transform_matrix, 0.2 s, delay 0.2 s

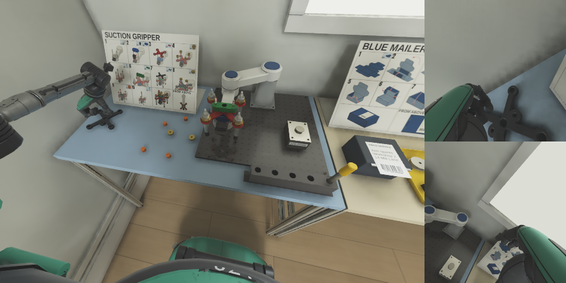R 478 -213 498, 0 -1 -100, 100 0 0, 96, tips 15 -12 123, 21 106 124, 4 106 125, -13 107 122, -28 104 102. L 540 594 18, 0 0 -100, 15 -99 0, 23, tips 16 -20 107, 17 -73 107, 6 -44 74, -10 -40 66, -21 -39 60. Base. Head 11 45. Camera 139 16 481, 59 14 -80, 19 -98 -3
right matrix: 0.000 1.000 0.002 0.478 1.000 0.000 -0.005 -0.213 -0.005 0.002 -1.000 0.498; gripper: 0.096; thumb: 0.015 -0.012 0.123; index: 0.021 0.106 0.124; middle: 0.004 0.106 0.125; ring: -0.013 0.107 0.122; little: -0.028 0.104 0.102
left matrix: 0.989 0.150 -0.004 0.540 0.150 -0.989 -0.003 0.594 -0.004 0.002 -1.000 0.018; gripper: 0.023; thumb: 0.016 -0.020 0.107; index: 0.017 -0.073 0.107; middle: 0.006 -0.044 0.074; ring: -0.010 -0.040 0.066; little: -0.021 -0.039 0.060
base: 0.000 0.000 0.000
head: 0.194 0.784

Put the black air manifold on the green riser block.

left matrix: 0.988 0.154 -0.001 0.541 0.154 -0.988 0.004 0.596 0.000 -0.004 -1.000 0.008; thumb: 0.016 -0.020 0.106; middle: 0.006 -0.044 0.075; ring: -0.010 -0.040 0.067
